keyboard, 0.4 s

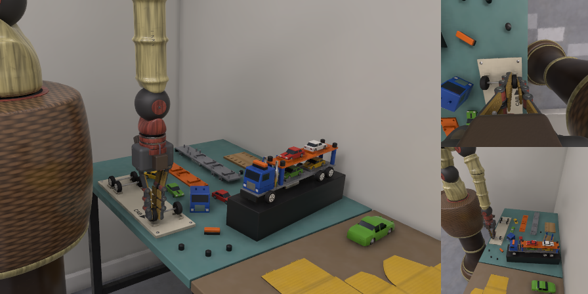R -147 525 999, 0 100 -1, -81 0 -58, 11. Base. Camera 573, 1 33 94, 100 -4 0

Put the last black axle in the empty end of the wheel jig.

> f9 w1 x11
